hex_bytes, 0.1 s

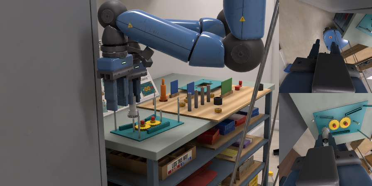R -34 334 1253, 0 100 0, 69 0 72, 21. L -66 277 1004, 0 100 0, 52 0 86, 39. Base. Camera 451, -1 24 97, 100 4 0

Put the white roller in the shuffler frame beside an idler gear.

7FD80780F80D7EF800D4680080080080080080096A800800800
